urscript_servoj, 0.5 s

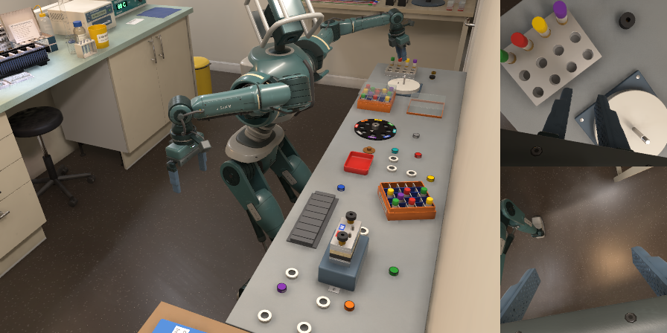R joints 121 27 69 109 62 87 40, 57 -589 192, 0 0 -100, 0 -100 0, 110. L joints 84 103 -77 67 85 -79 11, 272 776 114, 21 23 -95, 73 -68 0, 28. Torso joints 340. Base. Camera 778 -1388 915, -46 70 -55, 85 52 -5
servoj([2.1073, 0.4645, 1.1994, 1.9105, 1.0878, 1.5107, 0.6909]) # right
rq_move(0) # right
servoj([1.4677, 1.8019, -1.3446, 1.1690, 1.4805, -1.3795, 0.1922]) # left
rq_move(190) # left
set_torso([0.340])
set_base([0.000, 0.000, 0.0000])

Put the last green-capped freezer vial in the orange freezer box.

servoj([2.1085, 0.4682, 1.2006, 1.9074, 1.0885, 1.5106, 0.6911]) # right
servoj([1.4679, 1.8047, -1.3427, 1.1753, 1.4785, -1.3811, 0.1955]) # left
set_base([-0.004, 0.063, 0.0586])
